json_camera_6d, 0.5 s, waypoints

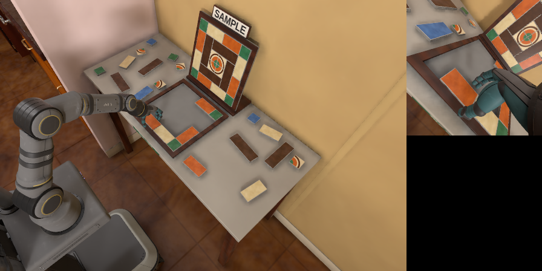R -227 -63 1139, -7 63 78, 69 -53 49, 59, tips 13 4 105, 17 75 105, 3 75 106. Base. Camera 960, 1 -56 -83
{"arm": {"position": [-0.227, -0.063, 1.139], "rotation": [-0.717, -0.570, 0.401, 0.694, -0.530, 0.487], "gripper": 0.059, "thumb": [0.013, 0.004, 0.105], "index": [0.017, 0.075, 0.105], "middle": [0.003, 0.075, 0.106]}, "base": [0.000, 0.000, 0.000]}

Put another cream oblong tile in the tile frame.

{"arm": {"position": [-0.157, 0.055, 1.035], "rotation": [-0.987, -0.150, 0.066, 0.159, -0.787, 0.596], "gripper": 0.060, "thumb": [0.013, 0.003, 0.105], "index": [0.017, 0.075, 0.105], "middle": [0.004, 0.076, 0.106]}, "base": [0.000, 0.000, 0.000]}
